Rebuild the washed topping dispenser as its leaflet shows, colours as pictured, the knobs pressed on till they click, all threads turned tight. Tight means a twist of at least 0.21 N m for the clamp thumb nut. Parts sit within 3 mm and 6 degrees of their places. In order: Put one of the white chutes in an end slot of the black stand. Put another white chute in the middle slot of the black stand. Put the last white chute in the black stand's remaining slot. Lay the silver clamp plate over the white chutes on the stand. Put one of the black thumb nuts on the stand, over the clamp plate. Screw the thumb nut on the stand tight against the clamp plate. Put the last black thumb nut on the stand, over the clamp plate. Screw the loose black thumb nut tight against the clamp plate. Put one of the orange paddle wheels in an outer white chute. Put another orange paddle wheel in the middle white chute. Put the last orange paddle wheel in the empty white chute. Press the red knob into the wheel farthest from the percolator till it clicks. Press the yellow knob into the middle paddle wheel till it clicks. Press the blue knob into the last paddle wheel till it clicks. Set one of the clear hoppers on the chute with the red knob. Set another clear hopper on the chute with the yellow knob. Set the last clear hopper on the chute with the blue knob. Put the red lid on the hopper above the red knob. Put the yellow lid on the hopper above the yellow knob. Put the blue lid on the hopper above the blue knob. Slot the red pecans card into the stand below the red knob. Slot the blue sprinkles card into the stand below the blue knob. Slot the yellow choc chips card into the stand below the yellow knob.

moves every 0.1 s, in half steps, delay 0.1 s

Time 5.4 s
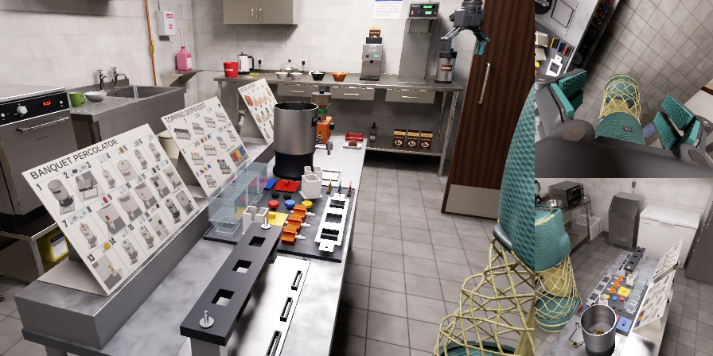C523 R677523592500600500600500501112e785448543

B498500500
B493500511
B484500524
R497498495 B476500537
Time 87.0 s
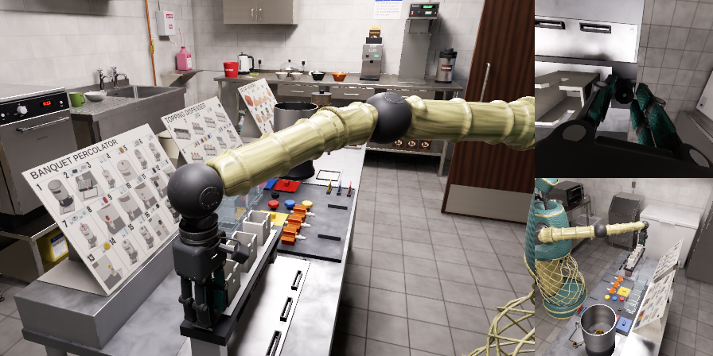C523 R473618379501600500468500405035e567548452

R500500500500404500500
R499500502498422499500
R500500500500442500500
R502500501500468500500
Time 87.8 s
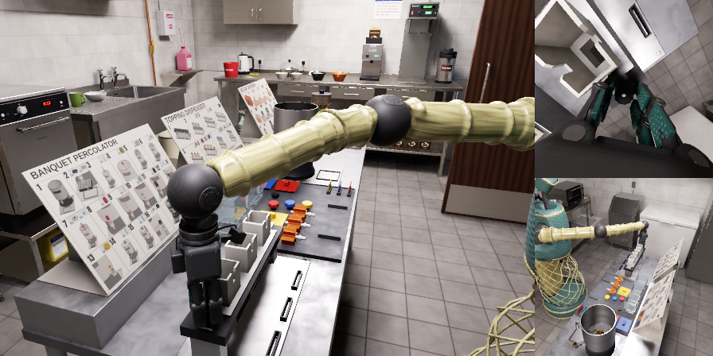C523 R473618379501600500531500405032e567550453

hold
hold
R500498500500504500500
R500498500500524500500
R500498500500548500500e501500502
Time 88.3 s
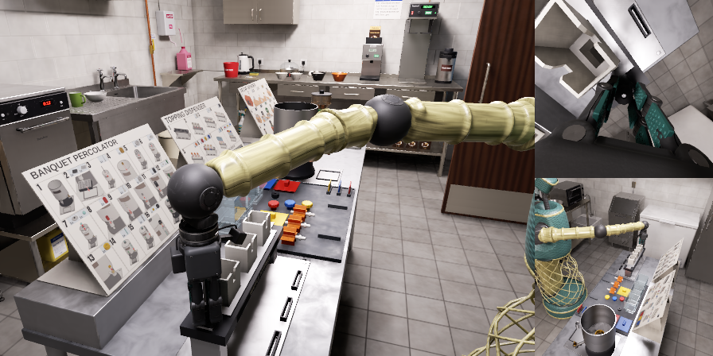C523 R473618379501600500530500405027e567549453

R500498500500574500500
R500498500500592500500
R500498500500600500500e500494500
R500498500502602501500
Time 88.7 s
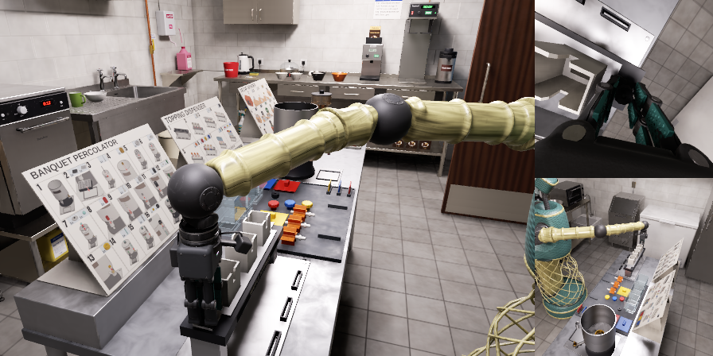C523 R473618379501600500470500404027e567548453

R500498500502602501500e502494499
R500498500502602501500
R500498500502602499500
R500498500501602498500e502498494
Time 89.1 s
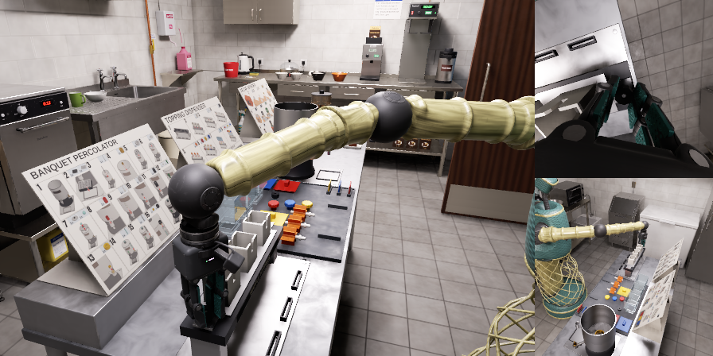C523 R473618379500600500418500443027e567547453

R500498500501602498500
R501498502501602498500
R502498501502602499500
R502498501502602499500e502496492
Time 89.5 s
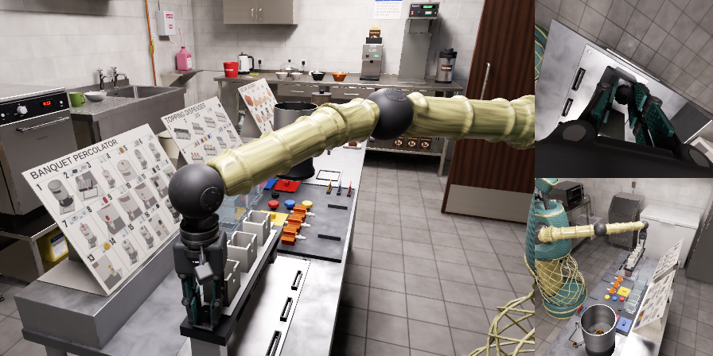C523 R473619379500600500403500525027e568545452

R502498501501602498500
R502498501500600500500
R502498501500602500500e499494496
R502498501501604498500
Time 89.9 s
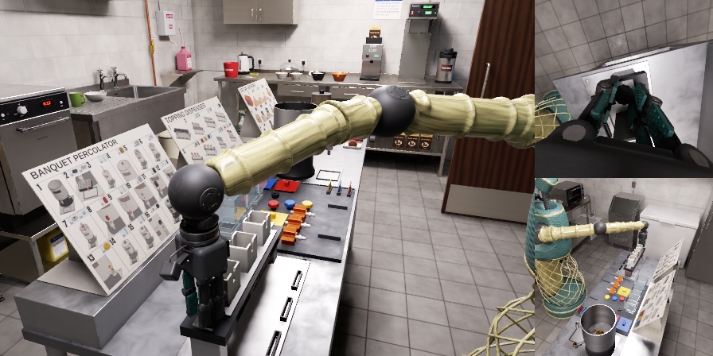C523 R473619379500600500447500585027e568544451

R502496501501608498500
R502496501500606500500
R502496501500606500500e501492498
R502496501500608500500
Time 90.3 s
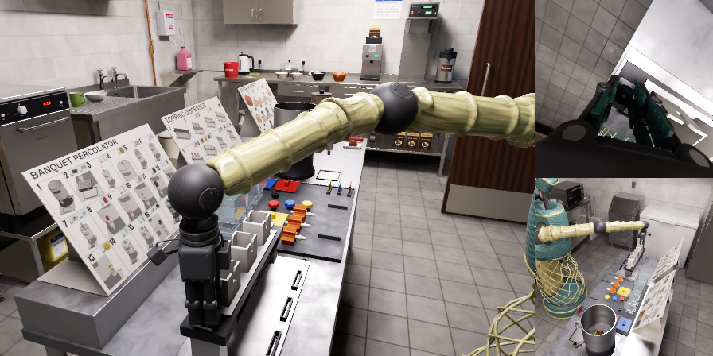C523 R473619379500600500523500597027e569542450

R502496501500606500500
R502496501501608498500
R502496499501608498500e505492491
R502496499500606500500
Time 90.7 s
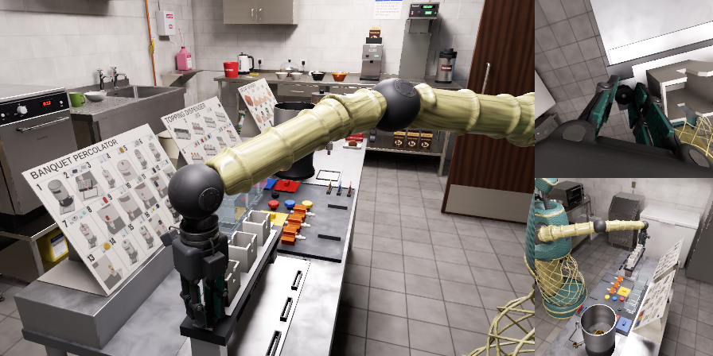C523 R473619379500600500586500551027e569539448

R502496501501596498500
R502496501501576498500e502498494
R502496499501550498500
R502496499501524498500
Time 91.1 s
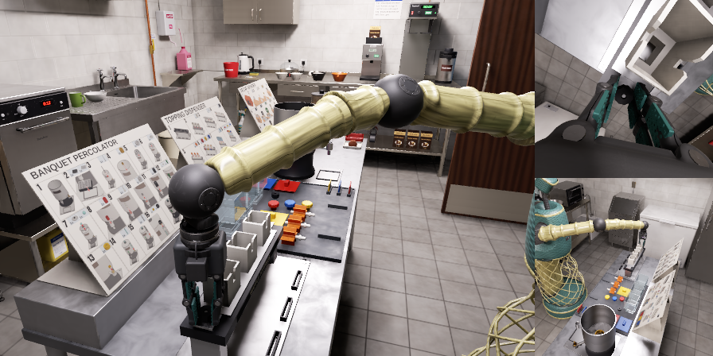C523 R473619379500600500600500494027e570538447

hold
hold
R502496499500498500510
R502496499500498500508
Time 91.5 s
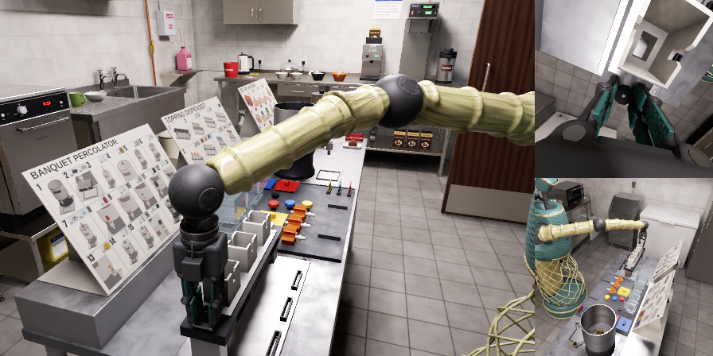C523 R473619379500600500599500483027e570538447

R500496500501500498500
hold
R500502500500498500500
R502500501500480500500
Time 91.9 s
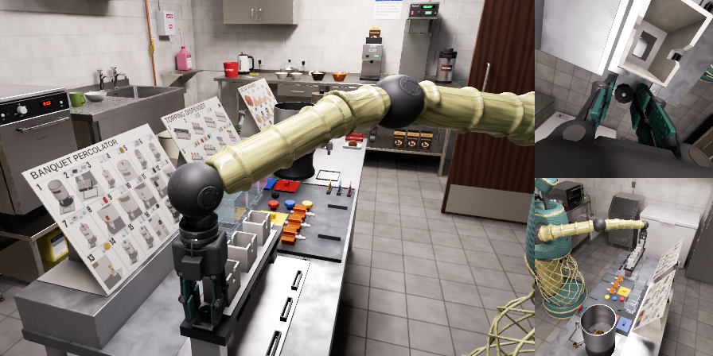C523 R473618379501600500599499484035e570538447

R502498501500456500500
R500500500500428500500
R500502500500406500500e497512510
R500500500500396500500
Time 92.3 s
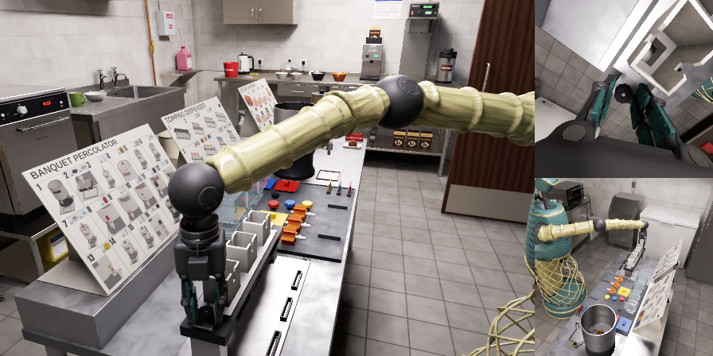C523 R473618379500600500597500524035e569539448

R500500500500394500500
R500498500500392500500e499510510
R500500500500392500500
R499500502500394500500
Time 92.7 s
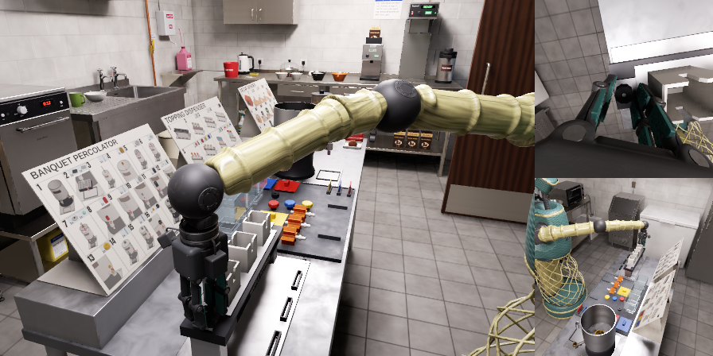C523 R473618379500600500551499586035e569541449

R502500501500394500500e497510510
R502498499498394499500
R500500500498394499500
R500500500500396500500
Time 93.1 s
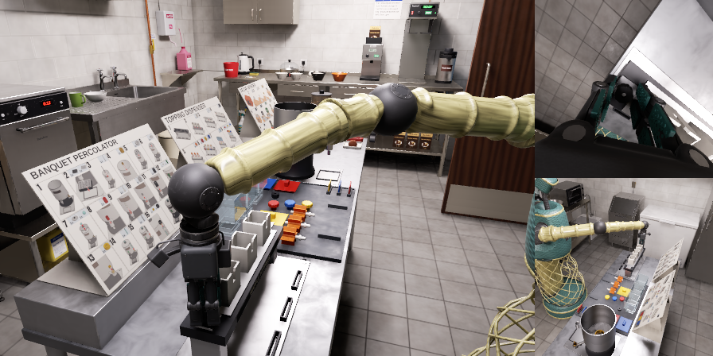C523 R473618379501600500484500599035e568543450

R501500498500396500500e499514504
R501500498499398502500
R499500502500398500500
R499498502500398500500
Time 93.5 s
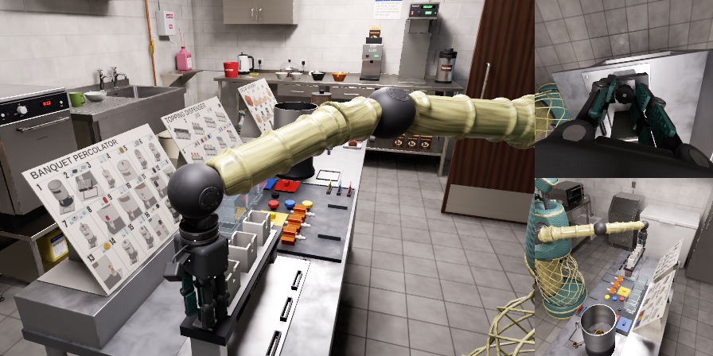C523 R473618379500600500414500551035e568545451

R501500498500398500500e500510506
R500500500500398500500
R499500502498398499500
R502500501498400499500e498508506
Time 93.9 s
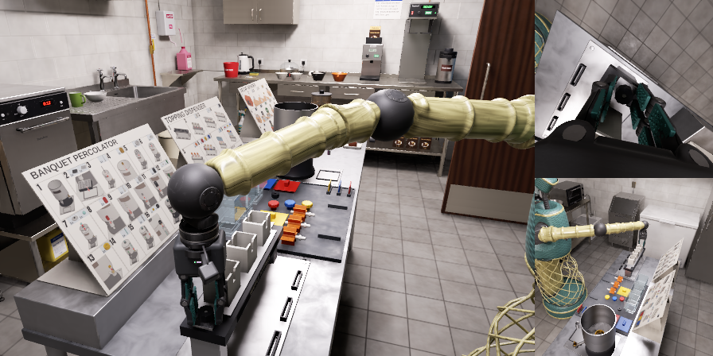C523 R473618379501600500403501478035e568547452

R502500501499400502500
R500500500499398502500e496510505
R500498500500398500500
R502500499500398500500
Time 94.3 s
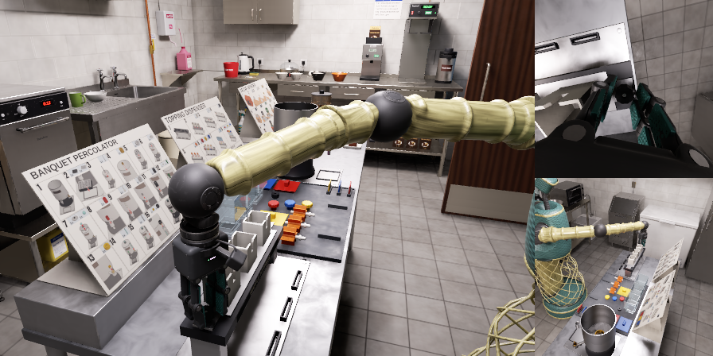C523 R473618379500600500437500423035e567548453

R500500500500398500500e499508502
R500500500500404500500
R500500500500422500500
R500500500500446500500
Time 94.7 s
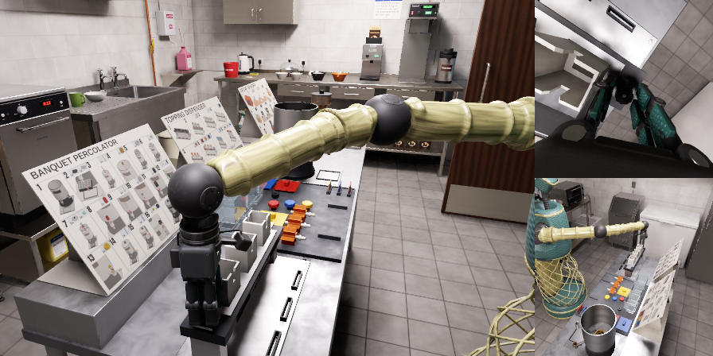C523 R473618379500600500513500401035e567549453

R501500498500472500500
hold
R500500500
R499498502500502500481
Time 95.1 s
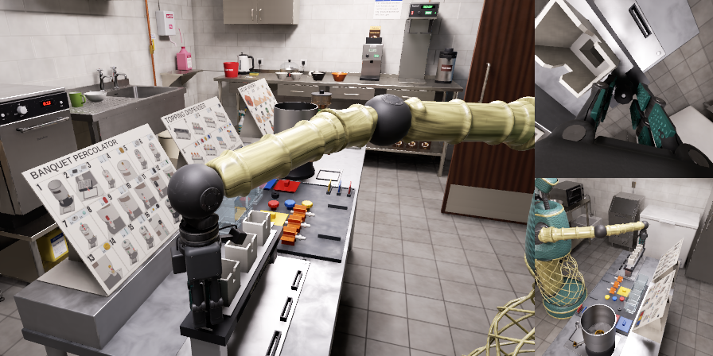C523 R473618379500600501531500405035e567549453

hold
hold
R502500501500500500500
R502500501500506500500
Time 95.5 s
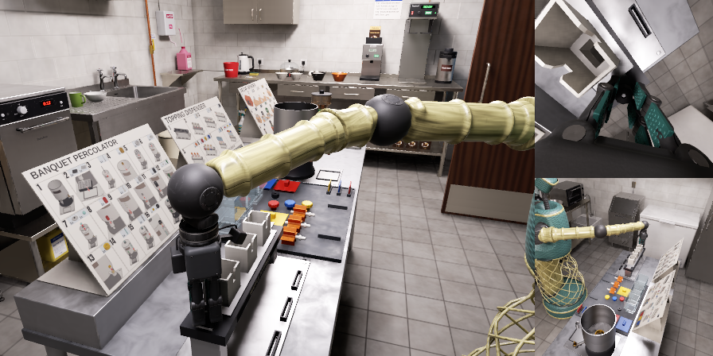C523 R473618379500600500531500405025e567549453

R502500501500526500500e498506501
R500500500500550500500
R500500500500576500500
R502500501500594500500
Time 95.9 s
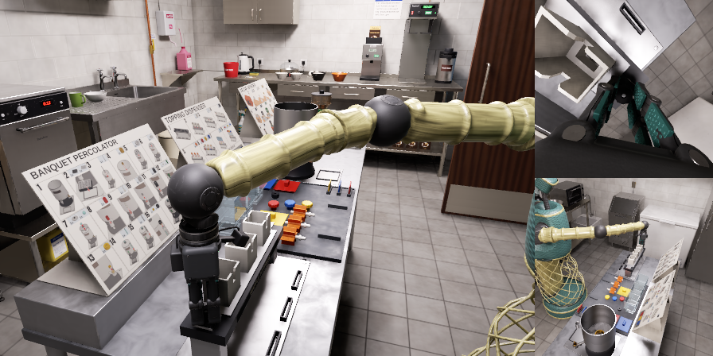C523 R473618379500600500512500401025e567550453

R502500501500600500500e499492502
R502500501500602500500
R502498501500602500500e498498499
R502498501500602500500
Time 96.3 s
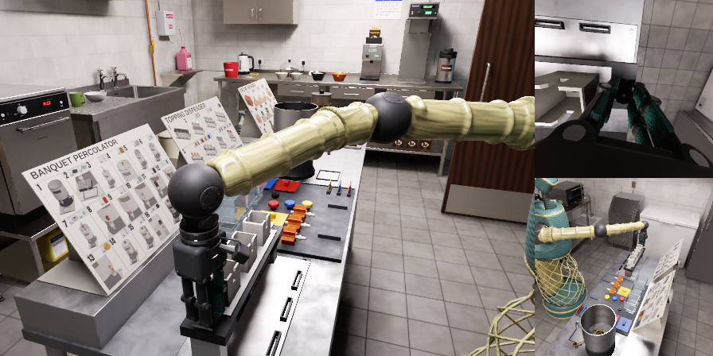C523 R473618379500600500435500424025e567548453

R502498501501602498500
R502498501501602498500
R502498501502602499500e502498494
R502498501502602499500
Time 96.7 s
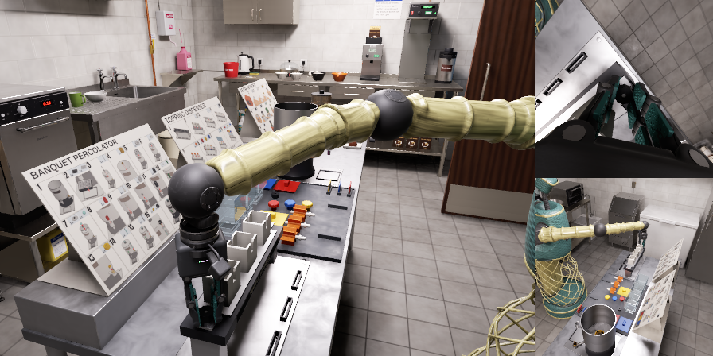C523 R473618379500600500401500489025e568546452

R502498501501602498500
R502498501500602500500
R502498501501600498500e503494497
R502498501501602498500
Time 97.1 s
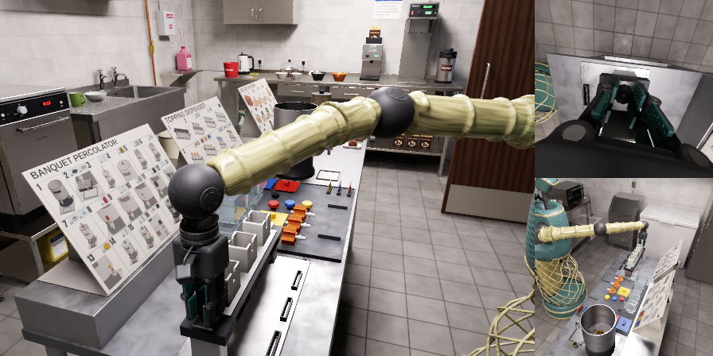C523 R473618379500600500421500561025e568544451

R502498501501604498500
R502498501501606498500e502496494
R502498501500606500500
R502498501500606500500
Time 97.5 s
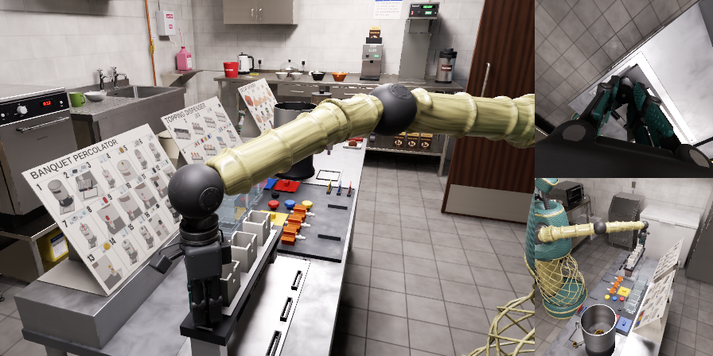C523 R473619379500600500477500597025e568543451

R502498501501606498500e502494492
R502498501501606498500
R502498501501606498500
R502498501502608499500e505492489
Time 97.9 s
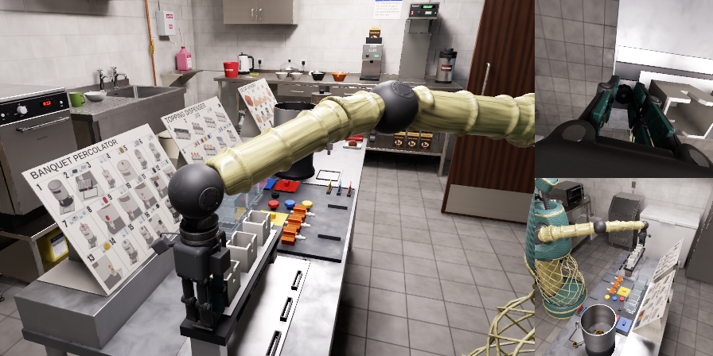C523 R473619379500600500561500580025e569540449

R502498499502608499500
R502496501501608498500
R502496501500596500500e499494496
R502496501500574500500
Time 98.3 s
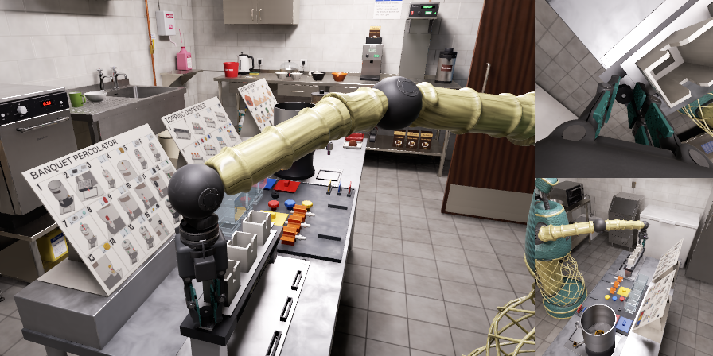C523 R473619379500600500598500521025e570539448

R502498501500548500500
hold
hold
hold
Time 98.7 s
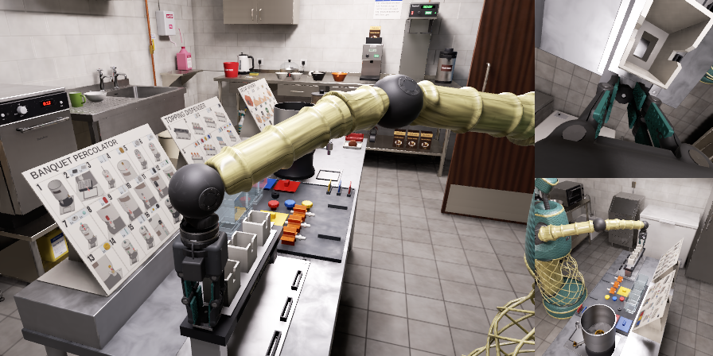C523 R473619379500600500599500485025e570538447

R500498500501526498500
R500498500501546498500
R502498499500536500500
hold
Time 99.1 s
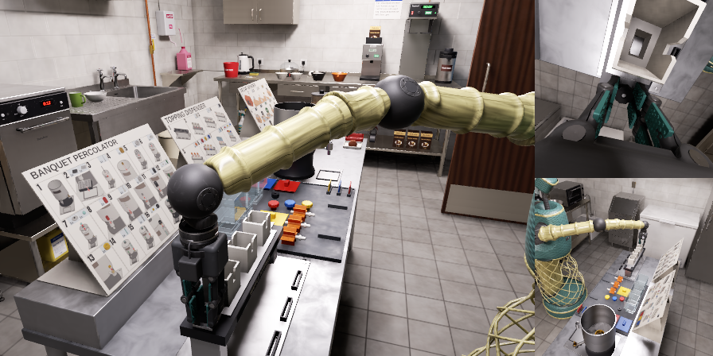C523 R473619379501600500594499466026e570537446

hold
hold
R502498501500502500512
hold
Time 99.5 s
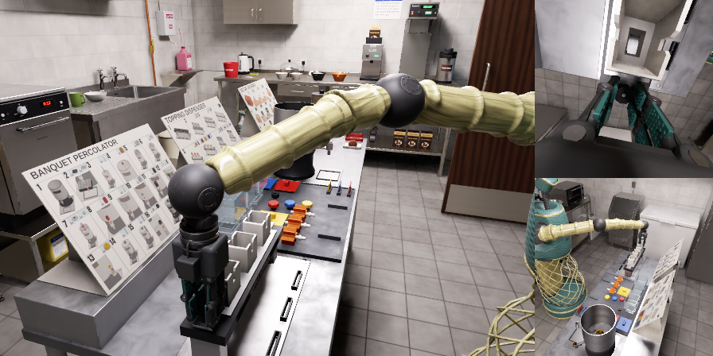C523 R473619379500600500593500464026e570537446

R500498500
hold
hold
hold
